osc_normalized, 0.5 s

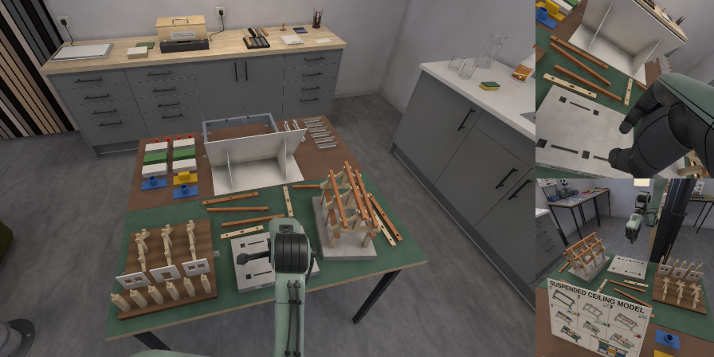R 377 297 189, 3 1 -100, 74 67 3, 13, tips 20 33 149, 21 79 150, 8 53 90, -14 49 80. Base. Head 44 45. Camera 88 57 863, 50 49 -71, 70 -71 0

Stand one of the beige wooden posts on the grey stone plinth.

[-0.535, 0.444, -0.142, -0.006, 0.002, 0.178, 0.76, 0.000, 0.000, 0.000, 0.000, 0.000, 0.000, 0.000, 0.000, 0.000, 0.000, 0.000, 0.000, 0.000, 0.000, 0.000, 0.000, 0.000]
